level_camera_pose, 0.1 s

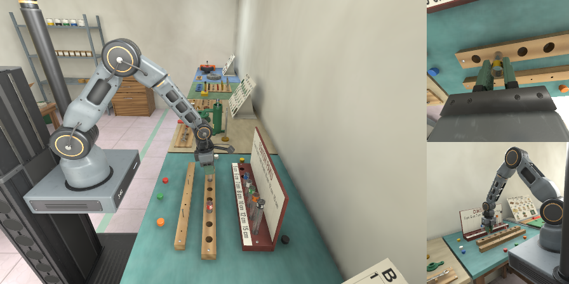R -3 518 673, 17 98 0, 1 0 -100, 21. Base. Camera 1388, 1 50 87, 100 -2 0
R499630418517598500501500400021 B500500500

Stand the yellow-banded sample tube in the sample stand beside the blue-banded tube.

R502624419517599500501500400017
